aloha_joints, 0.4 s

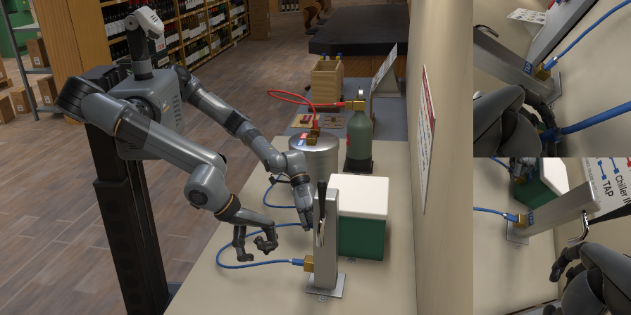R joints 12 126 -39 109 135 -20 -59, 482 -559 233, 19 -37 -91, 80 60 -7, 18, tips 17 23 107, 26 70 109, 6 44 75, -13 40 66. L joints 50 10 -61 73 51 -41 -24, 589 -178 59, 27 -10 -96, -14 98 -14, 2, tips 15 -33 106, 25 -59 110, 6 -44 64, -14 -43 56. Torso joints 682. Base. Camera 608 -1355 872, -18 89 -42, 98 15 -9
[0.867, 0.176, -1.057, 1.272, 0.890, -0.722, -0.421, 0.03, 0.015, -0.033, 0.106, 0.025, -0.059, 0.110, 0.006, -0.044, 0.064, -0.014, -0.043, 0.056, 0.202, 2.193, -0.675, 1.908, 2.348, -0.354, -1.032, 0.18, 0.017, 0.023, 0.107, 0.026, 0.070, 0.109, 0.006, 0.044, 0.075, -0.013, 0.040, 0.066, 0.682, 0.000, 0.000, 0.000]

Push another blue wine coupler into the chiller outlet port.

[0.866, 0.176, -1.058, 1.275, 0.889, -0.723, -0.421, 0.07, 0.015, -0.029, 0.106, 0.025, -0.063, 0.110, 0.006, -0.044, 0.064, -0.013, -0.043, 0.056, 0.203, 2.193, -0.675, 1.907, 2.348, -0.354, -1.032, 0.18, 0.017, 0.023, 0.108, 0.026, 0.071, 0.109, 0.006, 0.044, 0.074, -0.013, 0.041, 0.066, 0.682, 0.000, 0.000, 0.000]
